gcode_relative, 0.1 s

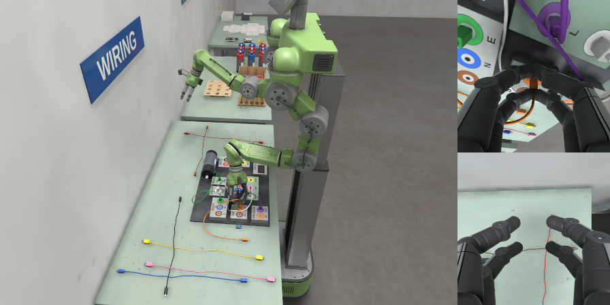R 565 -341 1101, 41 0 -91, -1 -100 0, 30, tips 18 -23 147, 18 23 146, -18 23 147, -18 -23 147. L 229 224 861, -11 29 -95, -93 -37 0, 0, tips 18 3 144, 18 -5 146, -18 -8 146, -18 8 146. Base. Camera 188 1299 1925, 7 -80 -59, -100 -8 0

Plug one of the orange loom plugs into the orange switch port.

T1 G91 G1 X0.0 Y0.0 Z0.0 A0.0 B0.0 C0.0 S30.0
T2 G91 G1 X-1.1 Y0.3 Z-2.4
